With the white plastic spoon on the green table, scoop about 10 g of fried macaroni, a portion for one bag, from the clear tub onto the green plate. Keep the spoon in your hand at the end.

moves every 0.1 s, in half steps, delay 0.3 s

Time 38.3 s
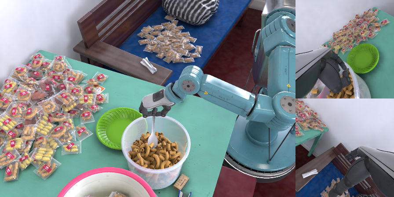C549 R525700576500600500408500539096t515488623i521606624m504606625e592669623 L505729432500600500600500500000t516464606i519445608m506457570e597694407

hold
hold
hold
hold
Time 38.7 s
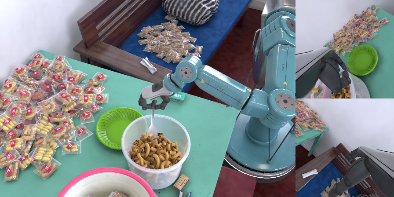C549 R525700576500600500408500539096t515488623i521606624m504606625e592669623 L505726436500600494600500500000t516464606i519445608m506457570e594692408

hold
hold
Le496522505
Le493534508
Le493532508
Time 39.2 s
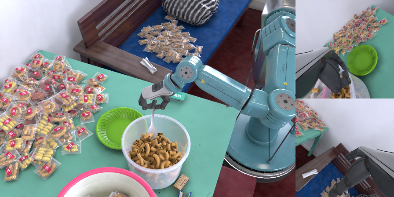C549 R525700576500600500408500539096t515488623i521606624m504606625e592669623 L505726436500600495600500500000t516464606i519445608m506457570e594692408

Le492534510
Le492536512
Le491538514
Le488542517
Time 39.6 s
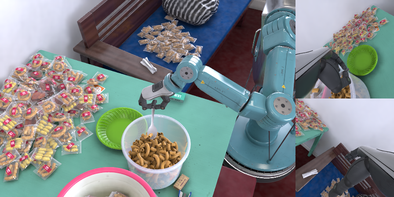C549 R525700576500600500408500539096t515488623i521606624m504606625e592669623 L505726436500600495600500500000t516464606i519445608m506457570e593697409

Le487542519
Le484542522
Le483542524
Le482544528
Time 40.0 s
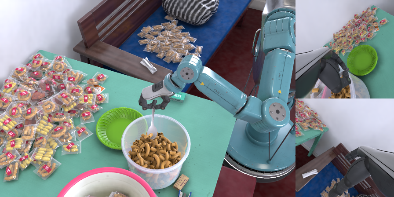C549 R525700576500600500408500539096t515488623i521606624m504606625e592669623 L505726436500600495600500500000t516464606i519445608m506457570e591705412

Le478546533
L493496508499500502500e477538530
L478490526499496508500e474516521
L467484542500492513500
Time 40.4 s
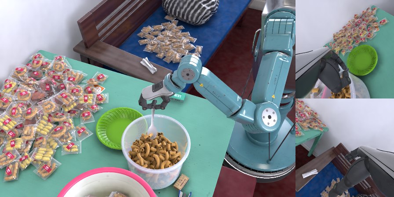C549 R525700576500600500408500539096t515488623i521606624m504606625e592669623 L505727436500600495600500500000t516464606i519445608m506457570e588715417

L460480550501490515500
L454480556504488514500
L447484562505486510500
L441486569508484507500
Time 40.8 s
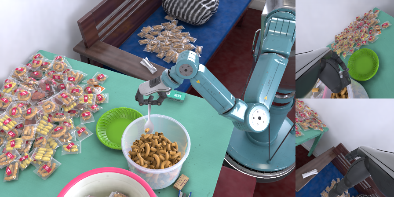C549 R525700576500600500408500539096t515488623i521606624m504606625e592669623 L501725441496600495600505503000t516464606i519445608m506457570e582719421

L436488571509482505500e428482543
L431494572511480504500
L431504572514480503500
L438518566514480503500
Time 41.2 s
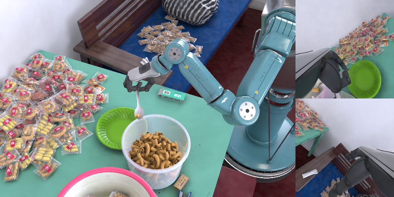C549 R525700576500600500408500539096t515488623i521606624m504606625e592669623 L490721454489599497598511513000t516464606i519445608m506457570e572713424

L447536550511482504500
L459552535511486504500
L473564518511490504500
L482570509511492504500
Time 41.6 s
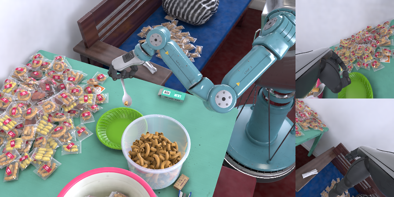C549 R525700576500600500408500539096t515488623i521606624m504606625e592669623 L476722468487599503595511529000t516464606i519445608m506457570e558714438

L487572502511494504500
L487570500511494504500
L487566500513494504500
L489552501519494506500
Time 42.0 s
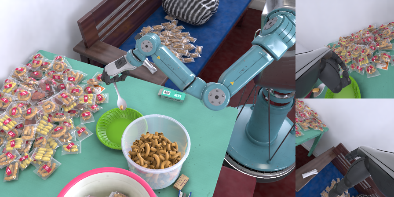C549 R525700576500600500408500539096t515488623i521606624m504606625e592669623 L469734473485598510592511537000t516464606i519445608m506457570e557720445

L491524501526496511500
L494496500532498513500
L496480499535498514500
L499476497538500513500
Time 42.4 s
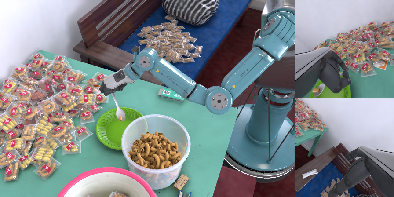C549 R525700576500600500408500539096t515488623i521606624m504606625e592669623 L466747474481596520590509542000t516464606i519445608m506457570e561726446

L500476494536500512500
L499476491536500512500
L499476489535500514500e523510487
L502478488535500514500
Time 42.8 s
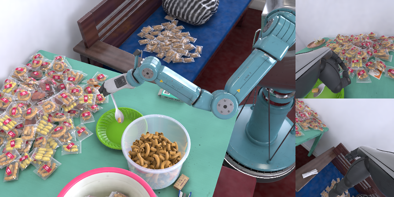C549 R525700576500600500408500539096t515488623i521606624m504606625e592669623 L465744475472586542589507545000t516464606i519445608m506457570e566729443

L503480486536500512500
L503484484536500512500
L503488480536500512500
L504490482530500510500
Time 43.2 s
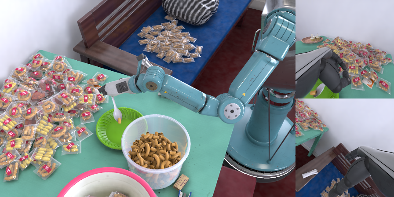C549 R525700576500600500408500539096t515488623i521606624m504606625e592669623 L465738473464570562588503547000t516464606i519444608m506457570e571731441

L501494490517500506500
L501498498
hold
hold
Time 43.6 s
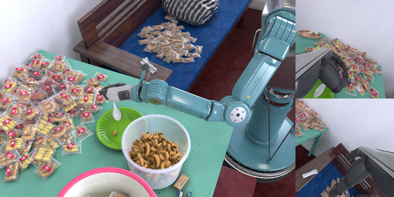C549 R525700576500600500408500539096t515488623i521606624m504606625e592669623 L465735470460549577588499547000t516464606i519445608m506457570e576735441

hold
L507456485500498500500
L515412473498494499500
L520390467496494499500
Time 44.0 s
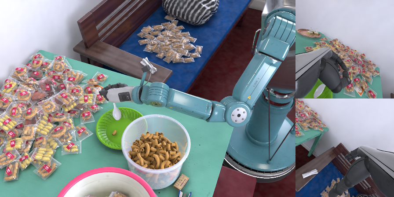C549 R525700576500600500408500539096t515488623i521606624m504606625e592669623 L465734470459547578588499547000t516464606i519445608m506457570e576735441

L522392467497494497500
L520394465497494497500
L524398460497494497500
L536416444497494497500
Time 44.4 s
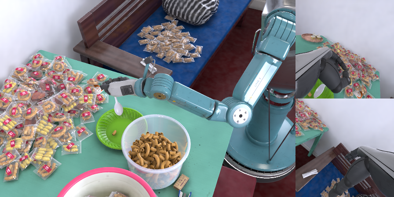C549 R525700576500600500408500539096t515488623i521606624m504606625e592669623 L468720465457548576587499550000t516464606i519445608m506457570e575731436

L546444427497492497500
L552476416497490495500
L553502410496490494500
L549534417495492496500
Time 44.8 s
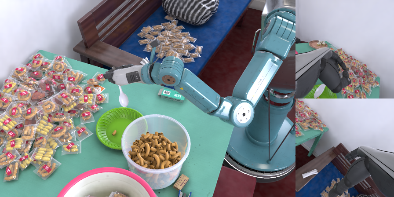C549 R525700576500600500408500539096t515488623i521606624m504606625e592669623 L473699456454551573584498554000t516464606i519445608m506457570e573721429

L538560431495492496500
L517586455
L501596479499496497500
L498590487
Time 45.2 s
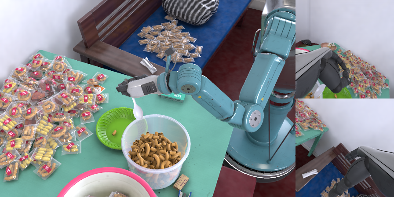C549 R525700576500600500408500539096t515488623i521606624m504606625e592669623 L484699438451554569580497560000t516464606i519445608m506457570e581723425

L505576485
L512556477
L520544473
L520536471
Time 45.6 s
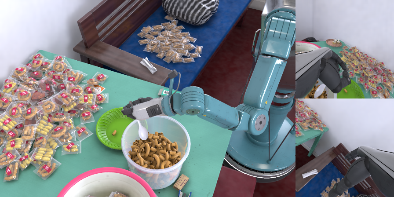C549 R525700576500600500408500539096t515488623i521606624m504606625e592669623 L486715432450555567578497562000t516464606i519445608m506457570e588732430

L520536473499498497500
L515534480492500493500
L511534487485500489500
L507534492480500485500
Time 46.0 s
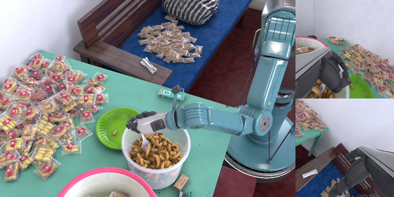C549 R525700576500600500408500539096t515488623i521606624m504606625e592669623 L489726427450555566578497562000t516464606i519445608m506457570e593736432

L504532493476500483500
L504530493473500480500
L504530493472500478500
L504526495470500477500
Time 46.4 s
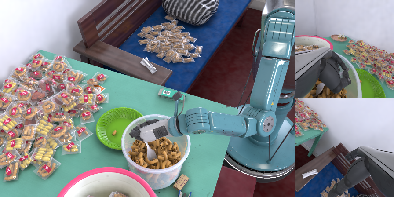C549 R525700576500600500408500539096t515488623i521606624m504606625e592669623 L492734423454565561578497563000t516464606i519445608m506457570e596736430

L503522497470500477500
L503520499470500477500
L501518498470500477500
L501512496469500479500
